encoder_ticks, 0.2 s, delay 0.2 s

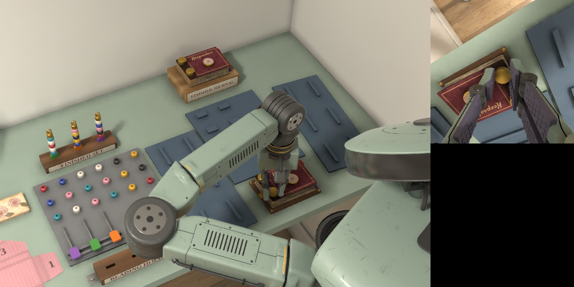R joints -34 94 76 133 77 97 130, 510 -185 56, 0 0 -100, 77 64 0, 20. Torso joints 618. Base. Camera -27 692 1328, 42 -52 -74, -76 -64 2
1662,3118,2916,3564,2928,3153,3525,20,618,0,0,2048

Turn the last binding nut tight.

1671,3085,2901,3566,2943,3188,3913,14,618,0,0,2048
